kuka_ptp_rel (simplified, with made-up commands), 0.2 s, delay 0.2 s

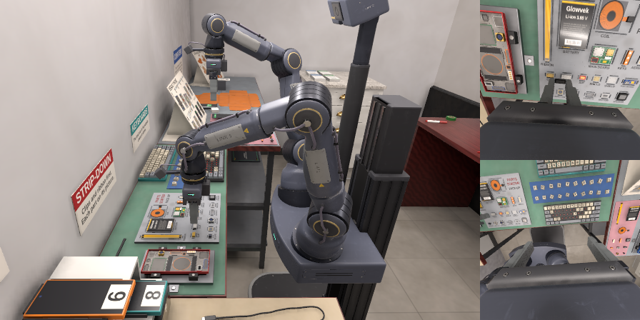R joints -12 11 16 62 -23 114 20, 395 -206 325, 0 0 -100, 0 -100 0, 110. L joints -22 22 -9 100 -19 65 22, 439 163 57, 0 2 -100, -1 -100 -2, 22. Torso joints 372. Base. Camera 355 907 604, -5 -90 -44, -100 4 3

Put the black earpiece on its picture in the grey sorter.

L: PTP_REL {A1 -3.17, A2 0.65, A3 1.22, A4 2.31, A5 0.01, A6 -1.49, A7 4.96}
L: GRIP(19.9)
